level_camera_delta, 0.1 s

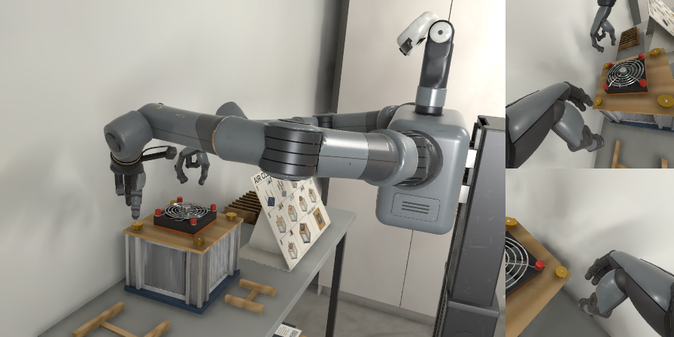R -152 453 1345, 0 100 0, -97 0 24, 38, tips 16 20 123, 26 74 124, 6 73 125, -13 40 67. L -247 418 1027, 1 100 0, 28 0 -96, 62, tips 17 -10 124, 27 -88 125, 6 -88 125, -13 -41 66. Base. Camera 697, 2 29 96, 100 -6 0

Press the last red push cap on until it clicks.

R530482537500500500500t500500500i500500500m500500500r500500500 L498501513500491500484t500493500i499510500m500512500r500500500 B500500500
